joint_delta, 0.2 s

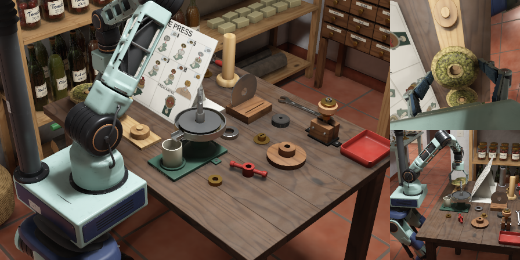R joints 7 40 67 114 -45 57 -7, 337 308 76, 0 1 -100, -100 0 0, 123. Torso joints 304. Base. Camera -675 -991 1059, 61 57 -56, 68 -73 0

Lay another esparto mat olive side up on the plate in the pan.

R611453586508555545434488 T501 B500500500
